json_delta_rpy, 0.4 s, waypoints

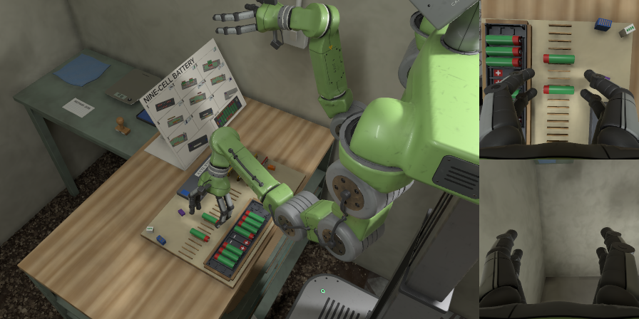R 612 -182 550, 98 0 -18, 0 100 0, 126, tips 18 -74 147, 18 74 147, -18 74 147, -18 -74 147. L 509 148 66, 0 42 -91, 100 0 0, 77, tips 18 47 147, 18 -46 147, -18 -46 146, -18 46 147. Base. Camera 51 703 1120, 35 -57 -75, -85 -52 0

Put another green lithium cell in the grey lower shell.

{"right": {"position": {"x": 0.9, "y": -0.1, "z": -0.4}}, "left": {"position": {"x": 0.1, "y": 0.0, "z": -20.0}, "rotation": {"roll": 0.0, "pitch": -0.1, "yaw": -0.1}, "thumb": {"thumb_x": 0.0, "thumb_y": -1.4, "thumb_z": 0.0}, "index": {"index_x": 0.0, "index_y": 1.3, "index_z": 0.0}, "middle": {"middle_x": 0.0, "middle_y": 1.3, "middle_z": 0.0}, "ring": {"ring_x": 0.0, "ring_y": -1.3, "ring_z": 0.0}}, "base": {"forward": 0.1, "left": -0.1, "turn_left": 0.0}}
